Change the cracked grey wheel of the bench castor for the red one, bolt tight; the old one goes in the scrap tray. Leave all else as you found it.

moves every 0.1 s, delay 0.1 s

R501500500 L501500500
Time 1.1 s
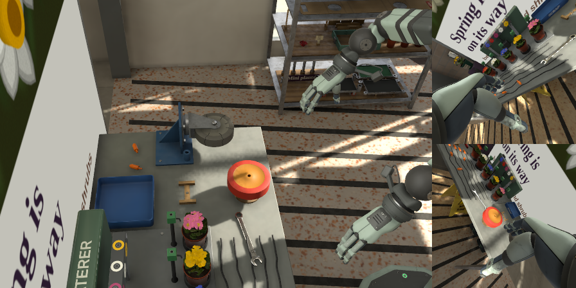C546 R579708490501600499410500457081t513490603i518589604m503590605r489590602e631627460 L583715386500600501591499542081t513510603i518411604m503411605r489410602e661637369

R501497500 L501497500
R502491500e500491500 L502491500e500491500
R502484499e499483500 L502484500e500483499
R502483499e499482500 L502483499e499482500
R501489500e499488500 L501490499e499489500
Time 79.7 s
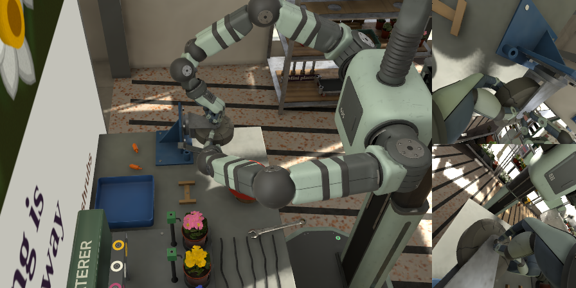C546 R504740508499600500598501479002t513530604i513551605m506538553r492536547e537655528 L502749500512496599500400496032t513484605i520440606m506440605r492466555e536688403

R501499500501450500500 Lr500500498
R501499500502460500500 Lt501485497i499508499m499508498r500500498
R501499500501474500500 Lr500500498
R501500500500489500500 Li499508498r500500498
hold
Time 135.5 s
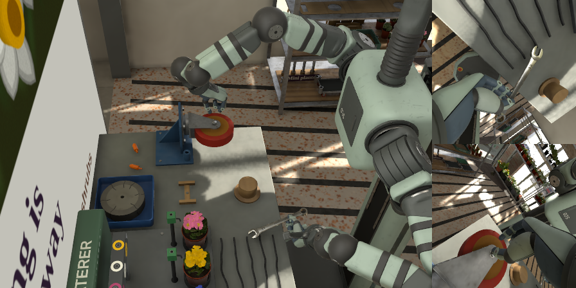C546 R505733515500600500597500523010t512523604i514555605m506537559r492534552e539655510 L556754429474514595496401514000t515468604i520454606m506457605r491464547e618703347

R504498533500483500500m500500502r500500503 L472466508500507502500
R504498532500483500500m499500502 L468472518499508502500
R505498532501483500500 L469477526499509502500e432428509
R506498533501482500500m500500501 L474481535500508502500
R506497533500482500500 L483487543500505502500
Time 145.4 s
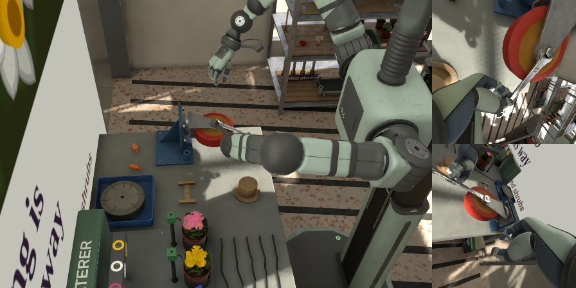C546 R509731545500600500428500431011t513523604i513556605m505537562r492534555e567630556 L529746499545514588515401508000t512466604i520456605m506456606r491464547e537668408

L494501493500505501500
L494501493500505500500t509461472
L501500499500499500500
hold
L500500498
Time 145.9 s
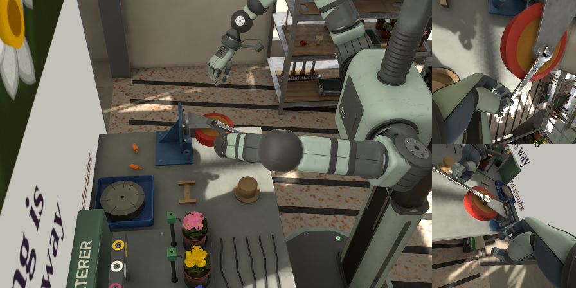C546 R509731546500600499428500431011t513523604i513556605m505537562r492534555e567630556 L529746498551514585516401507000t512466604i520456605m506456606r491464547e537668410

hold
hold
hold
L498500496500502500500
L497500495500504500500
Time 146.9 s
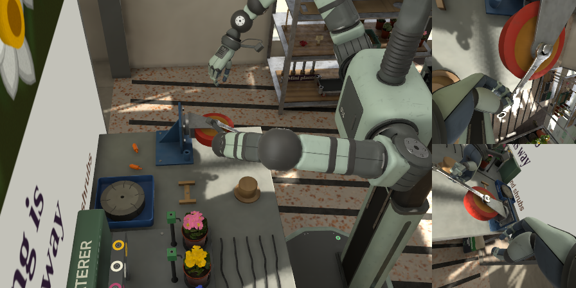C546 R509731546500600499428500431011t513523604i513556605m505537562r492534555e567630556 L529745497557513581516401505000t513466604i520456605m506456606r491464547e537668411

Lt508463475i495520488m497522484
Lt507469482i496517491m498518487r500499500e499508492
L497501494t506474487i497514494m498516490e499514484
Lt505478490i497512495m498514491e499519482
Lt505480491i500510496m499513492e499521484
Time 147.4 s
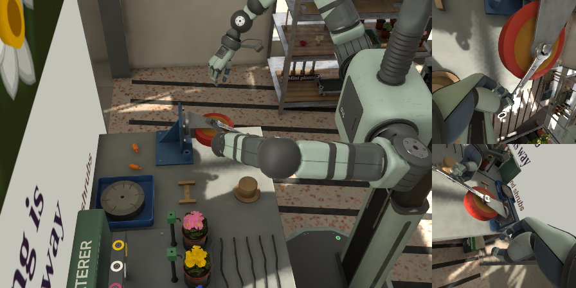C546 R509731545500600500428500431011t513523604i513556605m505537562r492534555e567630556 L528745497557513581516401505000t514467604i515456605m505456606r491463547e536671408

Lt504481492i503508497m499511493e499523486
Lt499486494m500504498e499524489
Lt499490495m500498502e500524493
Lt499491496e499526494
L503501501500498500500
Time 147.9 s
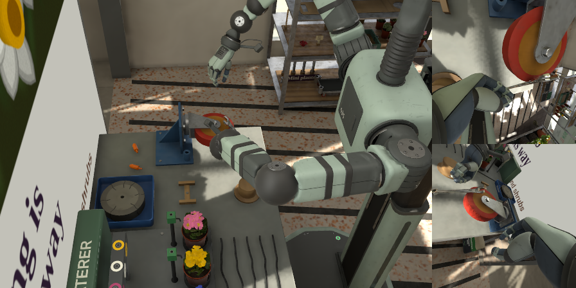C546 R509731545500600500428500431011t513523604i513556605m505537562r492534555e567630556 L527745495556513582516401505000t515461602i520456606m504466601r491463547e536683401

L505501503500495500500i498508497
L506499506500493500500t500492497
L506500507500492500500t500495498i498507497m501497502r500500499
L506499505500493500500t499503501i499503499m501494504
L506498501r500501501
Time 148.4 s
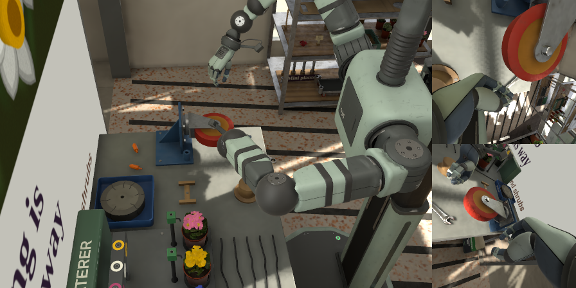C546 R509731545500600500428500431011t513523604i513556605m505537562r492534555e567630556 L529746498547514587515401507000t514461602i520455606m504465601r491463546e537689399

L509497499t498502500i500503499r500501503
L512495498r500501504
L512490498
L510482498r500501502
L506477497500501501500
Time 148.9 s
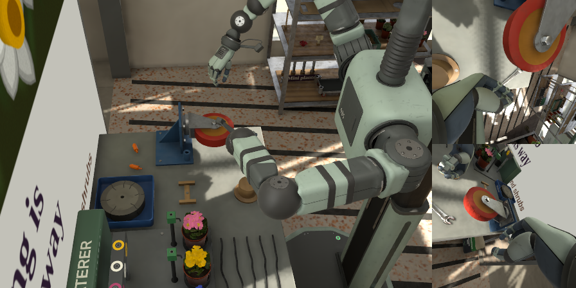C546 R509731545500600500428500431011t513523604i513556605m505537562r492534555e567630556 L533743498546514588515401507000t514463603i521456606m505463603r491465550e538688396

L504478495499504501500
L501483493498509502500i499503499
L499490491498515504500
L498496488497518504500
L497499487497519504500
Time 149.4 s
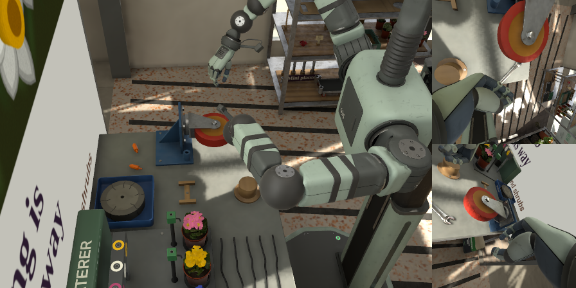C546 R509731545500600500428500431011t513523604i513556605m505537562r492534555e567630556 L535733494559518579521402507000t514463603i521456605m505463603r491465551e538680396

L497499487497519505500
L497499488497519505500
L498499488496519505500
L498499488496519505500
L498499488496519505500
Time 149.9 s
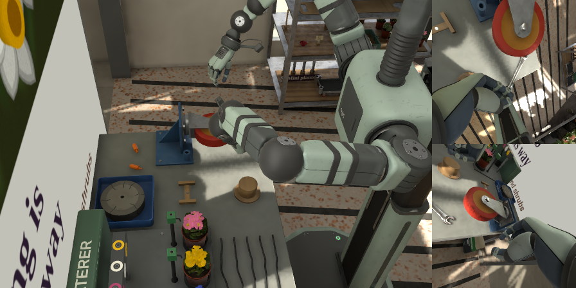C546 R509731545500600500428500431011t513523604i513556605m505537562r492534555e567630556 L533733487580528553531405504000t514463603i521456605m505463603r491465551e537669406

L498499487497518505500
L498499487497518504500
L499499488497519504500
L499499488496519505500
L499499488496519505500
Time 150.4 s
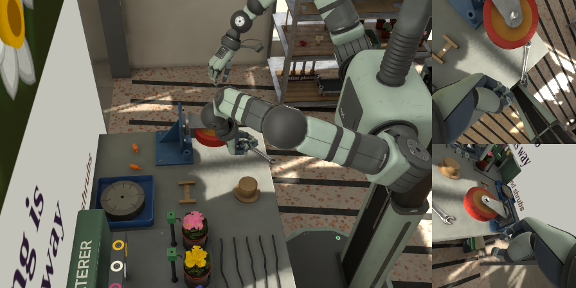C546 R509731545500600500428500431011t513523604i513556605m505537562r492534555e567630556 L532733479590538521539408497000t514463603i521456605m505463603r491465551e539659419

L499499488497519505500
L500499488497519505500
L500499487497518505500
L500500487498518504500
L501500487500519504500e505494511
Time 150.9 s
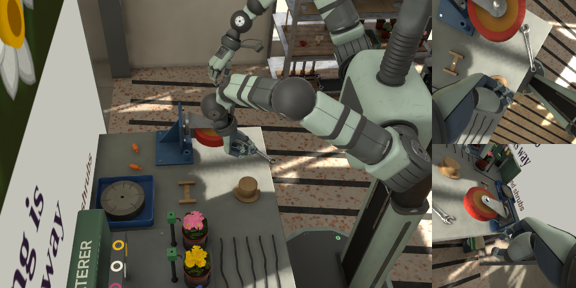C546 R509731545500600500428500431011t513523604i513556605m505537562r492534555e567630556 L532733472588546488545411488000t514463603i521456605m505463603r491465551e544651431

L501500488502519504500e504495505
L501501487503519503500
L501501487504519503500
L501500487504519504500
L501500486504519504500
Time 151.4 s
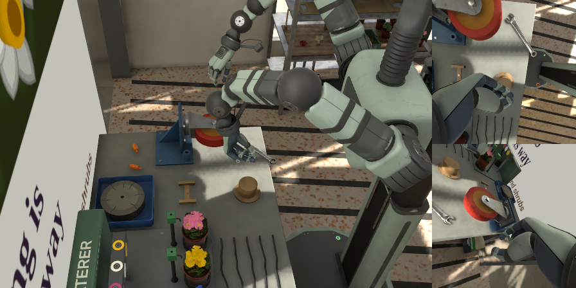C546 R509731545500600500428500431011t513523604i513556605m505537562r492534555e567630556 L531733465575553461543416468000t514463603i521456605m505463603r491465551e547647434

L501500486503518503500
L501501487503518503500
L502501487504519503500
L502501486504519503500
L502500486504519503500
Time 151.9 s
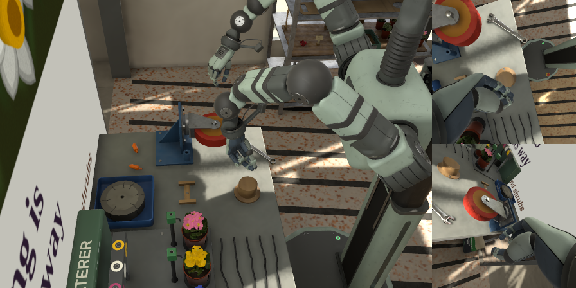C546 R509731545500600500428500431011t513523604i513556605m505537562r492534555e567630556 L531734457554560442533421449000t514463603i521456605m505463603r491465551e551642433

L502501486504519504500
L502502486504519504500
L502502487503518503500
L502503487503518503500
L502504487504519503500e504493490
